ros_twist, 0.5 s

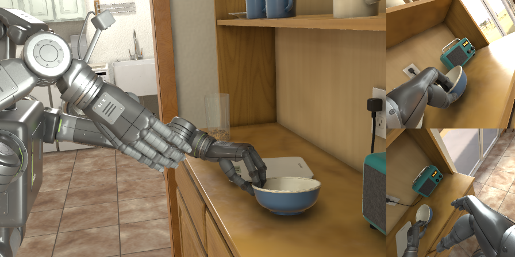R 391 -378 251, 58 62 -53, 45 -78 -43, 96, tips 15 -12 123, 21 106 124, 4 106 125, -13 107 122, -28 104 102. L 603 -213 55, 44 -34 -83, -66 51 -55, 0, tips 17 -37 124, 23 -53 126, 5 -50 124, -13 -49 122, -28 -50 109. Camera 320 -1119 438, 16 96 -24, 98 -18 -7

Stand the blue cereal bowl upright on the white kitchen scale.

right_twist: {linear: {x: 0.000, y: 0.002, z: 0.000}, angular: {x: 0.00, y: 0.00, z: 0.00}}
right_gripper: {position: 0.096}
right_thumb: {thumb_x: 0.000, thumb_y: 0.000, thumb_z: 0.000}
right_index: {index_x: 0.000, index_y: 0.000, index_z: 0.000}
right_middle: {middle_x: 0.000, middle_y: 0.000, middle_z: 0.000}
right_ring: {ring_x: 0.000, ring_y: 0.000, ring_z: 0.000}
right_little: {little_x: 0.000, little_y: 0.000, little_z: 0.000}
left_twist: {linear: {x: 0.042, y: 0.162, z: 0.100}, angular: {x: 0.09, y: 0.18, z: 0.27}}
left_gripper: {position: 0.000}
left_thumb: {thumb_x: 0.000, thumb_y: 0.000, thumb_z: 0.000}
left_index: {index_x: 0.000, index_y: 0.000, index_z: 0.000}
left_middle: {middle_x: 0.000, middle_y: 0.000, middle_z: 0.000}
left_ring: {ring_x: 0.000, ring_y: 0.000, ring_z: 0.000}
left_little: {little_x: 0.000, little_y: 0.000, little_z: 0.000}
